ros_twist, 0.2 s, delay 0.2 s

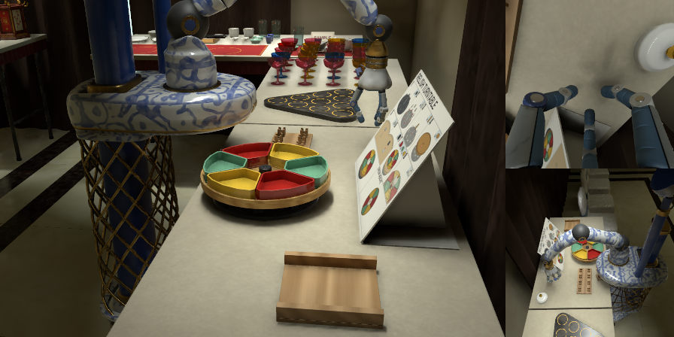R 558 100 95, -1 -1 -100, 100 -2 -1, 41, tips 0 -29 147, 24 14 146, -24 14 146. Base. Camera 481 -1402 574, -17 90 -39, 99 17 -2

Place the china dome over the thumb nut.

twist: {linear: {x: 0.142, y: 0.199, z: -0.013}, angular: {x: 0.00, y: 0.00, z: 0.00}}
gripper: {position: 0.042}
thumb: {thumb_x: 0.000, thumb_y: 0.000, thumb_z: 0.000}
index: {index_x: 0.000, index_y: 0.000, index_z: 0.000}
middle: {middle_x: 0.000, middle_y: 0.000, middle_z: 0.000}
cmd_vel: {linear: {x: 0.000, y: 0.000}, angular: {z: 0.00}}
